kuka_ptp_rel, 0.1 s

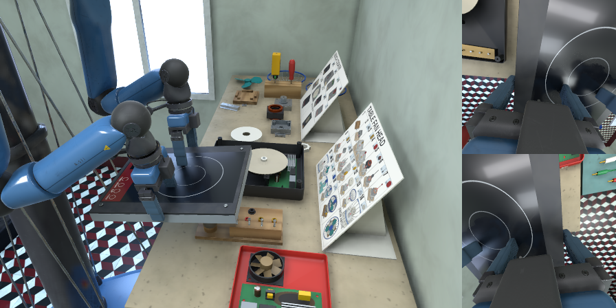R joints -20 -15 135 7 -112 22, 328 -100 224, 11 16 -98, 2 -99 -15, 94. L joints -20 -14 135 7 -112 23, 328 99 224, 11 -16 -98, -2 -99 16, 94. Torso joints 789. Base. Camera 602 -698 742, -16 83 -53, 99 17 -3

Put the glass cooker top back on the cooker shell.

R: PTP_REL {A1 0.02, A2 0.08, A3 -0.09, A4 0.01, A5 -0.02, A6 -0.01}
L: PTP_REL {A1 0.07, A2 0.06, A3 -0.08, A4 0.03, A5 -0.01, A6 -0.06}
SET_base({forward 1.5, left 4.2, turn_left 0.00})
